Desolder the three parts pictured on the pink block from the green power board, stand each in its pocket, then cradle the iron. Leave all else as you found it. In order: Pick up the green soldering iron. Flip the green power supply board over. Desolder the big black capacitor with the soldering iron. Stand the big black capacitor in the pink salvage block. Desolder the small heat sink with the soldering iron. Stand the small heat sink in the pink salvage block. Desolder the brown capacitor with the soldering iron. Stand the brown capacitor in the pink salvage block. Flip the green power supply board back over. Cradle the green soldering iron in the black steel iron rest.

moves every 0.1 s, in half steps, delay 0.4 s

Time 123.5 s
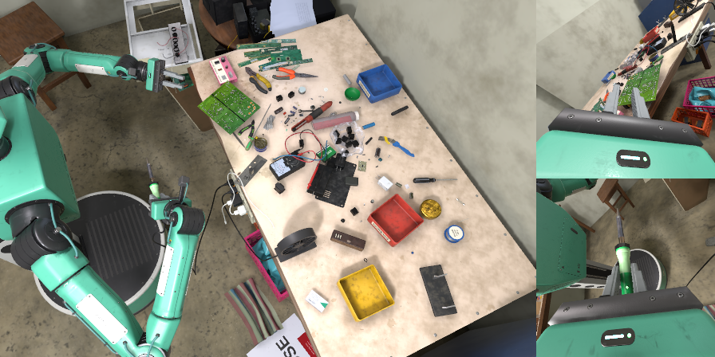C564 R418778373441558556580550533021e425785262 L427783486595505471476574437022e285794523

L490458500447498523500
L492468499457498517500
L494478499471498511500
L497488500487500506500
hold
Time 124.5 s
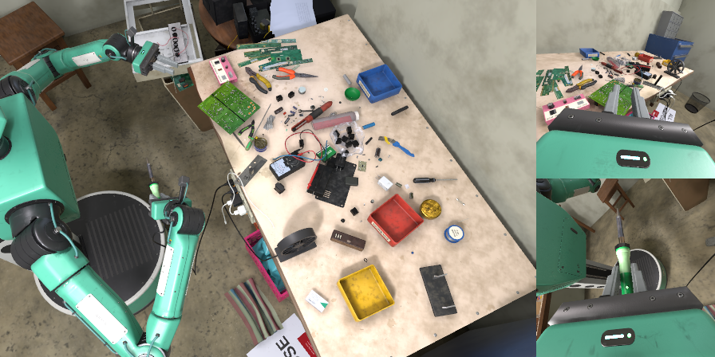C564 R418778373441558556580550533021e425785262 L424767487594514468467500406022e290800520

B498484507
B497478509
B495473511
B494467513
B494461516
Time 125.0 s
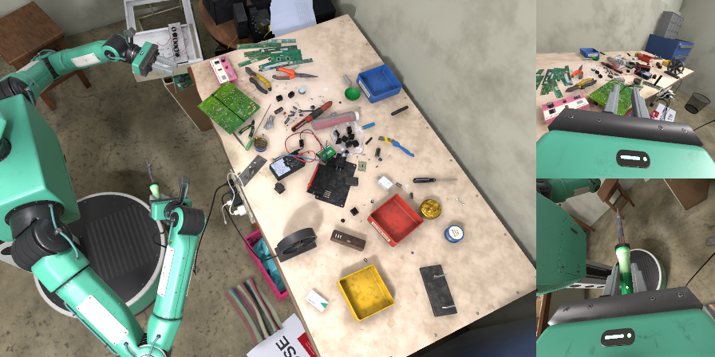C564 R419778371441558556580550533021e426785260 L423767486594514468468500405022e290800518

B494455518
B493451520
B492447522
B492443524
B491439525
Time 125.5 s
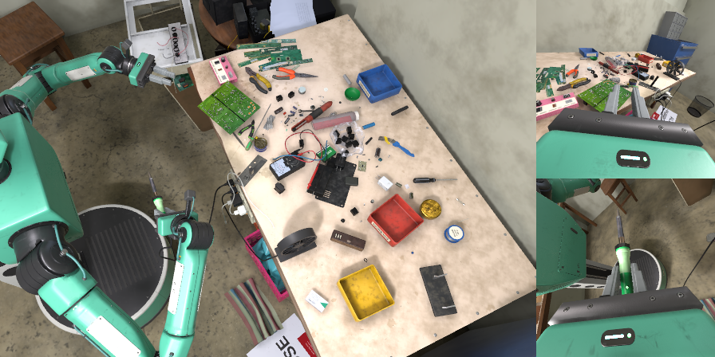C564 R425778357438558552578550538021e439785247 L423767472596514474474500404022e287800496

B491435526
B491433527
B490431529
B490431529
B490429529
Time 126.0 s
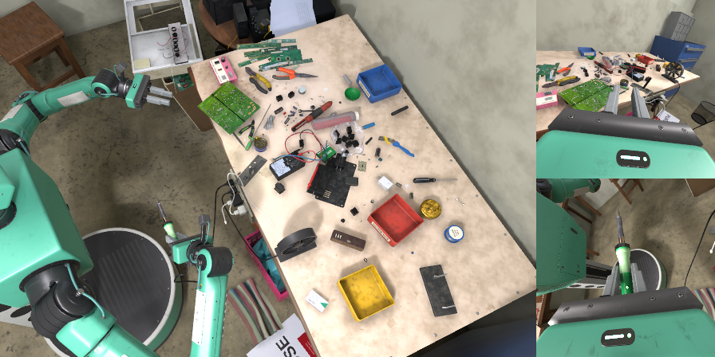C564 R437778336433558546574550545021e460785227 L424767450598514483483500402022e286800461

B490429529
B490429529
B490430529
B491432528
B491433527
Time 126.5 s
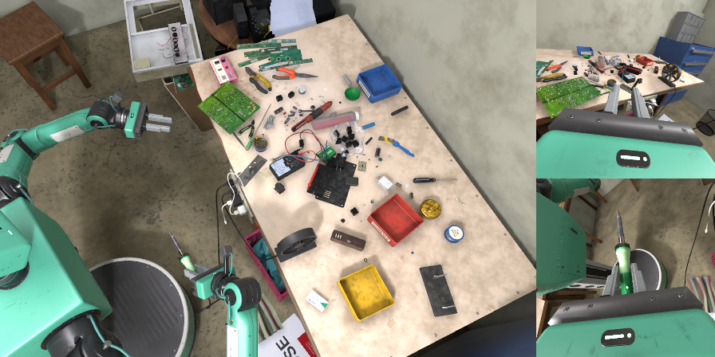C564 R453778312428558538569550553021e488785207 L427767424599514494494500400022e289800420

B491436526
B491440525
B492444523
B492447522
B493452520
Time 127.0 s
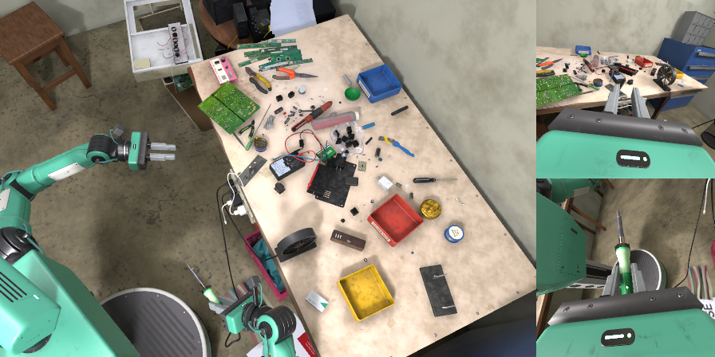C564 R469778293425558531563550560021e512785193 L433767402599514504504500400022e295800388

B494456518
B494462515
B495467513
B496473512
B497480509
